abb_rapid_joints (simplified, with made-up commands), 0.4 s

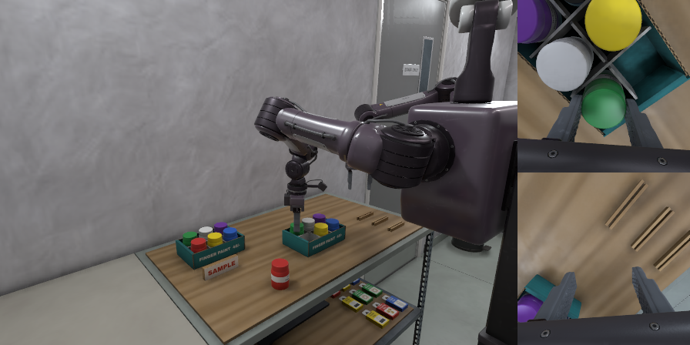R joints 118 41 -124 99 -72 19 6, 505 -228 170, 0 1 -100, -66 -75 0, 62. L joints 104 17 -121 85 -64 15 27, 523 85 83, 0 1 -100, -75 66 1, 47. Torso joints 804. Base. Camera -253 769 553, 80 -54 -26, -57 -82 -2
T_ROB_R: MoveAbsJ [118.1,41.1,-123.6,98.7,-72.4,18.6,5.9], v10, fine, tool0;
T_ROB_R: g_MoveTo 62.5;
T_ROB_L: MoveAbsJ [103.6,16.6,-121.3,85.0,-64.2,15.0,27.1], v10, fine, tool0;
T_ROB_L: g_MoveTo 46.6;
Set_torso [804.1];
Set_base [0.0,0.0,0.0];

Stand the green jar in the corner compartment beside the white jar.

T_ROB_R: MoveAbsJ [118.0,41.0,-123.6,98.6,-72.4,18.6,5.9], v10, fine, tool0;
T_ROB_L: MoveAbsJ [103.5,16.6,-121.3,85.0,-64.1,14.9,27.0], v10, fine, tool0;
T_ROB_L: g_MoveTo 64.0;
Set_base [0.0,-0.1,0.0];
